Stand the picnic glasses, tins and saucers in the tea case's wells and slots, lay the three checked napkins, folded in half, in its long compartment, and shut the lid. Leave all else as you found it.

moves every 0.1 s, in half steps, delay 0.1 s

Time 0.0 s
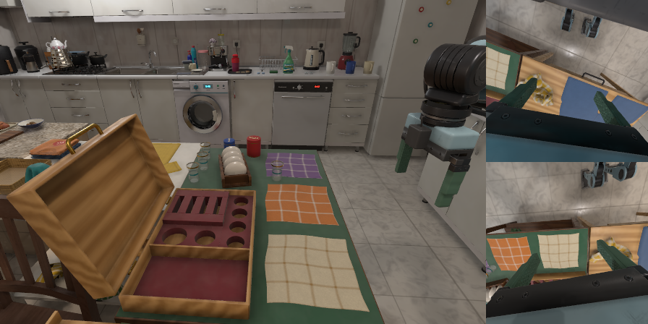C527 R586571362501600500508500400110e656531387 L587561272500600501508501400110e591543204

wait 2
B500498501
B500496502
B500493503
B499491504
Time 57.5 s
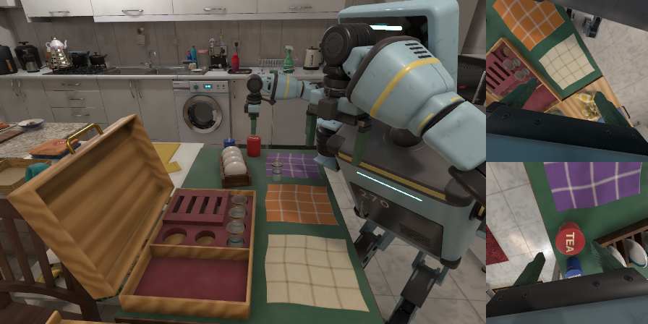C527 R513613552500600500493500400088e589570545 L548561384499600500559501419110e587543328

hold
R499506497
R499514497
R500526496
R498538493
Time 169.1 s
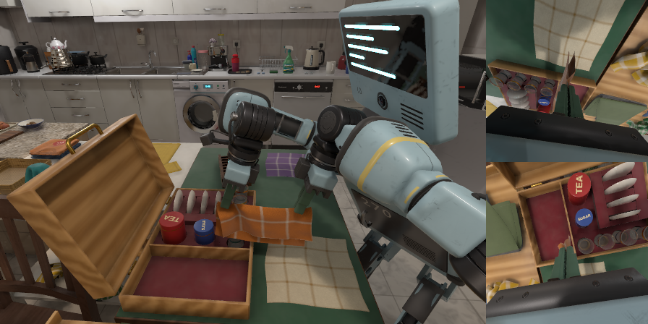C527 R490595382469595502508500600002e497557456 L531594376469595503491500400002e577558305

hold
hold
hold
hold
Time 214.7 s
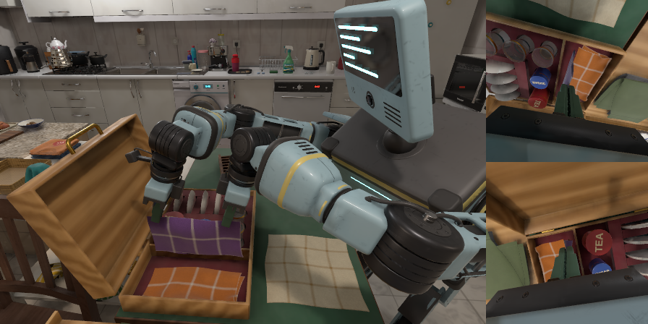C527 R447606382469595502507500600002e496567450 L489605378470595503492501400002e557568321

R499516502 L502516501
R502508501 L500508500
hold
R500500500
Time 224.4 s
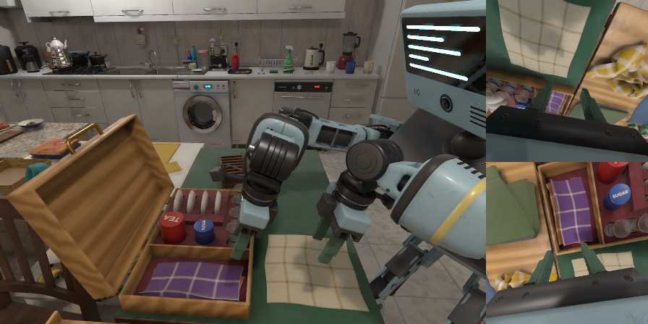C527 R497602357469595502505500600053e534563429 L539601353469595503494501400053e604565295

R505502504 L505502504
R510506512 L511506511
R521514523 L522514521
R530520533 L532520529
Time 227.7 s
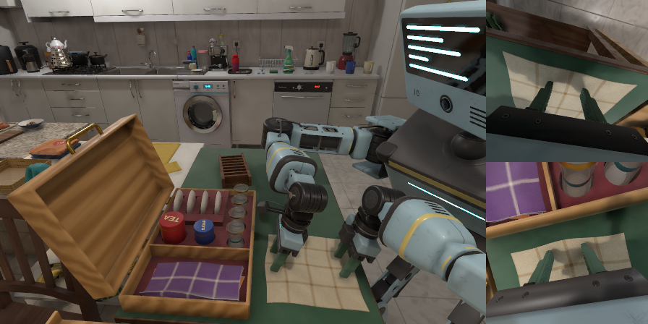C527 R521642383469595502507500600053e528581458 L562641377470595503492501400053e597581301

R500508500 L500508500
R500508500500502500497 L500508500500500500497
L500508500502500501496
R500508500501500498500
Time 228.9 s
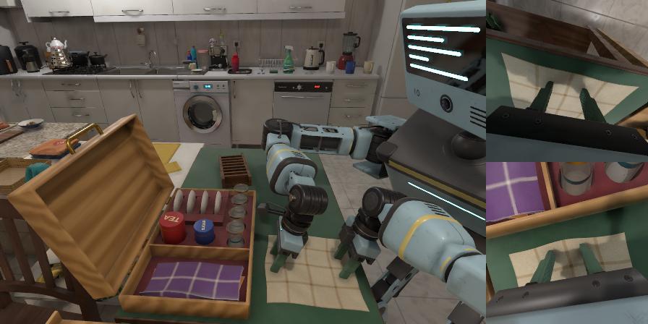C527 R521643383468595502508500600048e528581457 L562642377469595503492500400052e597582301

L501504503
hold
R500502500500500500496 L499504502501500498494
hold
L501504503502500501500
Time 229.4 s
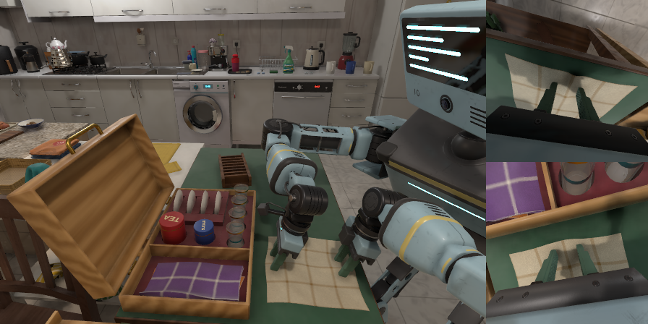C527 R521643383468595502507500600037e528581457 L562642377469595502492500400037e597582301

R500502500500500500495 L501504503502500501495
hold
R500502500500500500495 L499504502501500498494
hold
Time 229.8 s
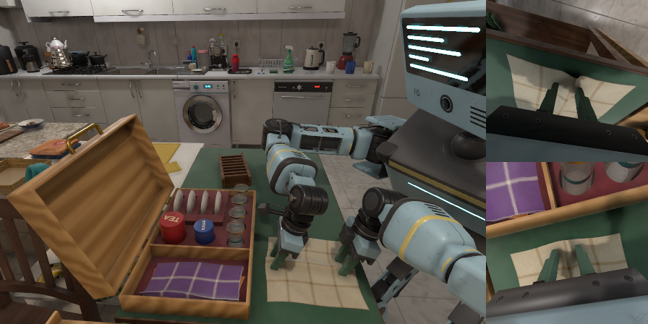C527 R521643383468595502507500600032e528581457 L562642377469595503493500400033e597582301

R500502500501500498497
hold
hold
R499502502500500500497 L499504502502500501495
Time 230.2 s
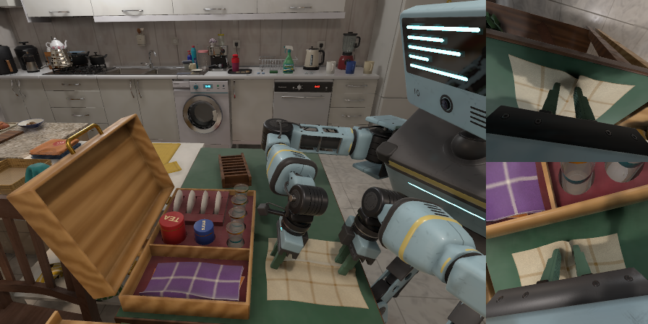C527 R521643383469595503508500600025e528581457 L562642377470595502493500400027e597582301

hold
hold
R498502499500500500495 L499504502500500500494
hold
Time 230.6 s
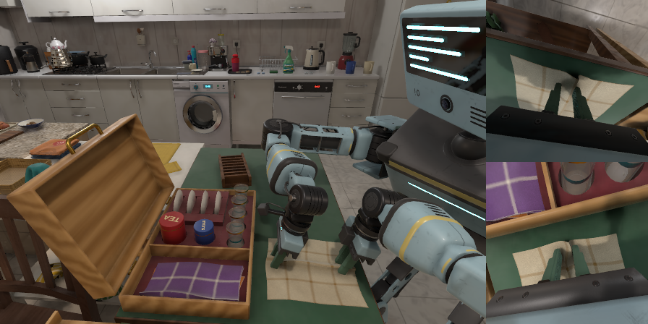C527 R521643383469595503507500600022e528581457 L562642377469595503493501400023e597582301

hold
R497502501500500500495 L500504500503500499495
hold
L500504500500500500500
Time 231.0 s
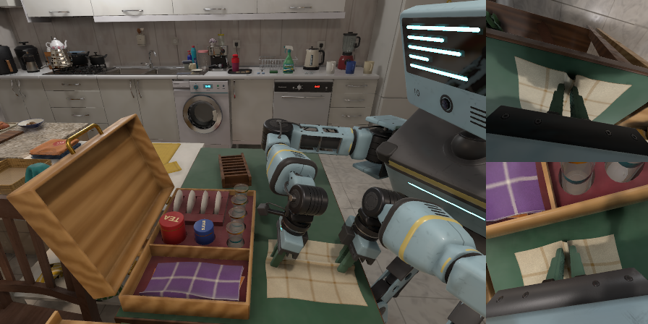C527 R521643383469595503507500600013e528581457 L562642377469595503493500400013e597582301

R500502500
R500502500500500500494 L500504500500500500494
R500502500500500500494 L500504500500500500494
L500504500500500500495
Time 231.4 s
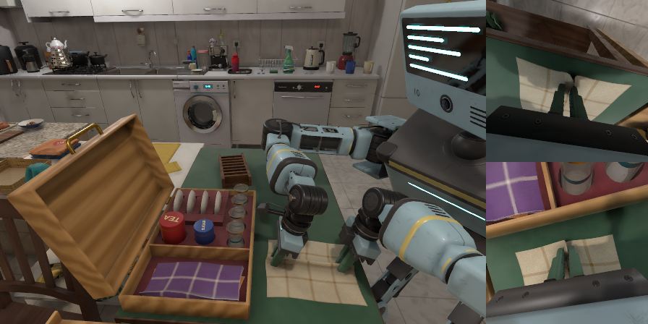C527 R521643383469595502507500600009e528581457 L562642377469595503493501400011e597582301

L500504500500500500495
L500504500501500498495
hold
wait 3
R498502499500500500507 L499504502500500500510
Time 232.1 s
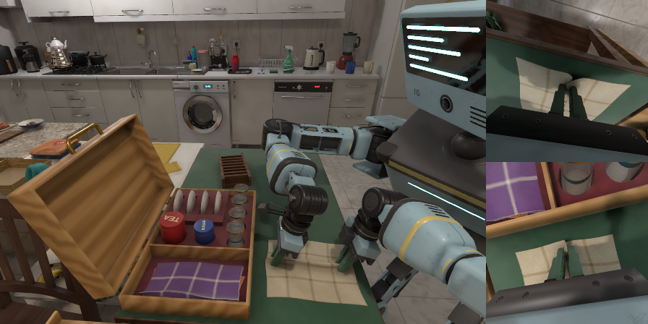C527 R521643383469595502508500600009e528581457 L562642377469595503493501400010e597582301

L499504502500500500506
hold
L501504498
R500502500500500500508 L500504500500500500507
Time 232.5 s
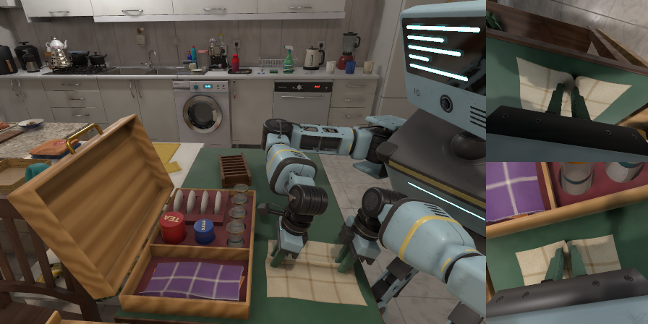C527 R521643383469595503508500600016e528581457 L562642377469595503493501400016e597582301

hold
hold
hold
hold
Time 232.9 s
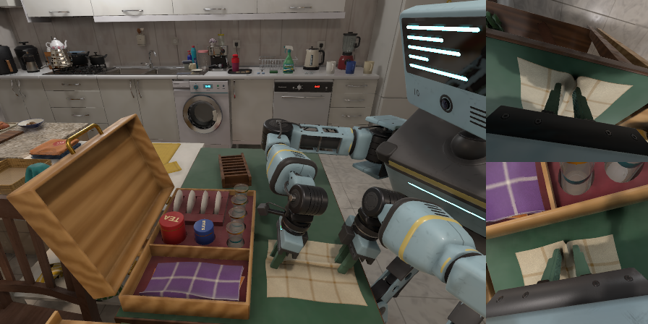C527 R521643383468595502508500600023e528581457 L562642377469595503492501400023e597582301

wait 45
R500502500500500500507 L501504498500500500507
hold
hold
L500506496
R498502499500500500507 L500506496498500499507
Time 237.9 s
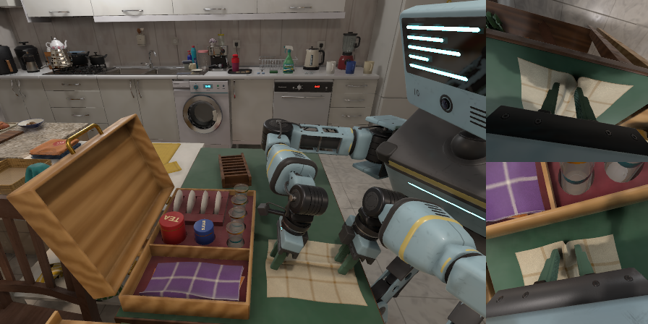C527 R521643383468595502508500600030e528581457 L562642377469595504492501400030e597582301

hold
hold
hold
R500502500500500500507 L500504496501500498508
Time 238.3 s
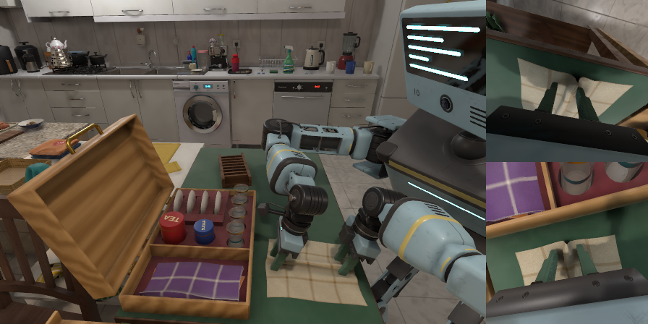C527 R521643383468595502508500600037e528581457 L562642377469595503492501400036e597582301

hold
hold
hold
R498502499500500500507 L500506496498498499507
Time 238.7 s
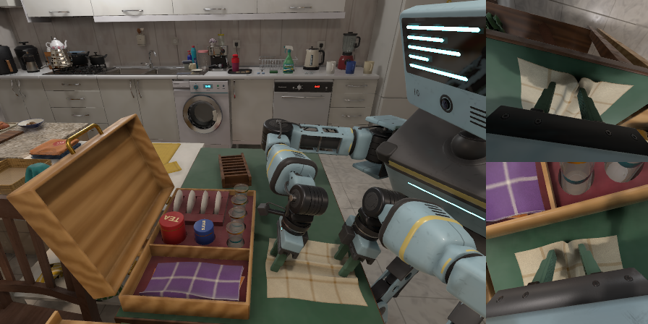C527 R521643383468595502508500600044e528581457 L562642377469595504492501400043e597582301

hold
hold
L500504496500500500500
hold
hold
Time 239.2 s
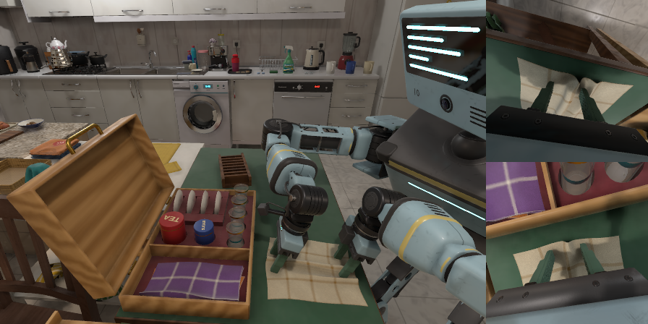C527 R521643383468595502508500600050e528581457 L562642377469595503492501400050e597582301

L499506497
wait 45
R500496500 L499500497
R500490500 L500492496
R499476497 L498478495
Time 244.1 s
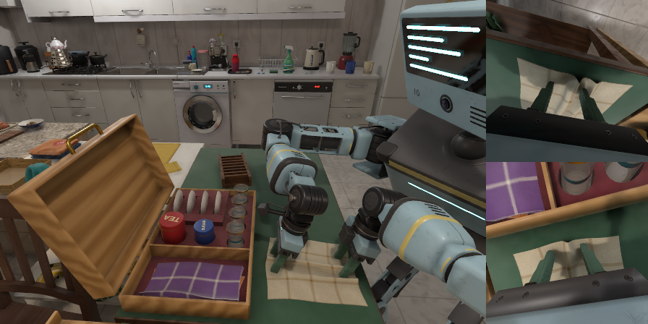C527 R521643383468595503508500600051e528581457 L562642377469595503492501400050e597582301

R499466491500500500490 L499468491500500500490
R499472474e500482477 L499472474
R497482456500500500491e501482460 L497482458500500500489
R497494445 L494492448
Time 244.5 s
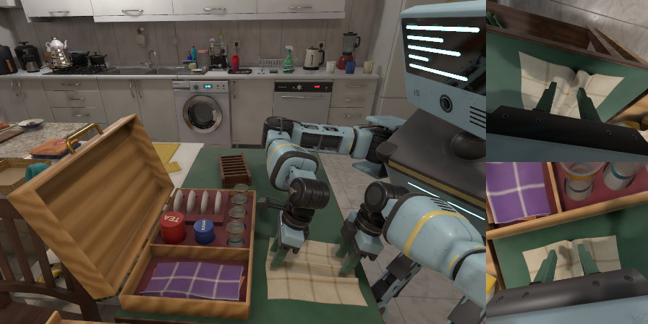C527 R521637381468595502508500600041e528578455 L562636374469595503492501400040e598579299

R497498445500500500491 L497498447500500500491
R497502447 L497502447
R496504449498500499497 L496504449500500500497
R499514459 L496516460
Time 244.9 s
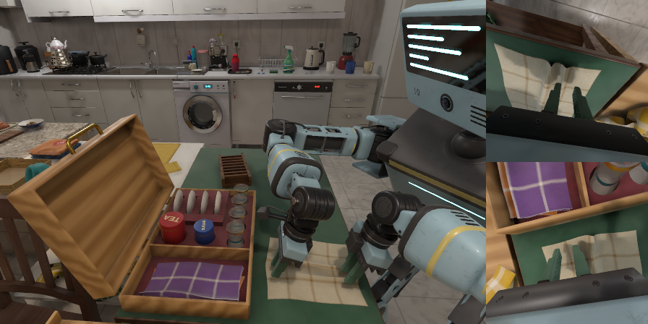C527 R520636369468595503508500600023e528578444 L561635363469595503492501400024e605579289

R497524473 L499524474
R498524489 L501524487
R499518497 L500518496
R500512500 L500512500
